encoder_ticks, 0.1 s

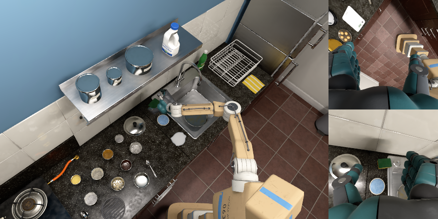R joints -12 82 95 36 -61 147, 437 -784 226, 37 -62 -69, -68 -69 25, 127, tips 0 -78 181, 43 75 184, 14 75 184, -14 75 184, -43 75 184. L joints -19 145 47 -33 108 -120, 376 611 661, 0 0 -100, 0 -100 0, 156, tips 0 97 180, 43 -93 183, 14 -93 183, -14 -93 183, -43 -93 183. Torso joints 627. Camera 553 102 1616, -10 -51 -85, -99 -1 12
1908,2985,3125,2454,1358,3717,127,0,-78,181,43,75,184,14,75,184,-14,75,184,-43,75,184,1830,3702,2578,1667,3279,688,156,0,97,180,43,-93,183,14,-93,183,-14,-93,183,-43,-93,183,627

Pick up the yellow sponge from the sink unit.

1938,2916,3018,2457,1416,3620,128,0,-78,180,43,75,184,14,75,184,-14,75,184,-43,75,184,1830,3703,2578,1667,3279,688,156,0,97,180,43,-93,183,14,-93,183,-14,-93,183,-43,-93,183,627
